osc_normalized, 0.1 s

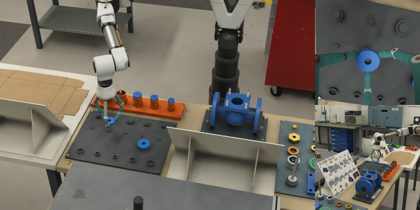R 594 -436 58, 1 0 -100, 34 94 0, 41, tips 0 -26 198, 23 15 199, -23 14 199. Base. Camera 2029 156 1445, -74 -19 -65, -24 97 -2

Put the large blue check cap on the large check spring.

[-0.128, -0.004, 0.036, 0.000, 0.000, 0.000, 0.70, 0.000, 0.000, 0.000, 0.000, 0.000, 0.000, 0.000, 0.000, 0.000, 0.000, 0.000, 0.000]
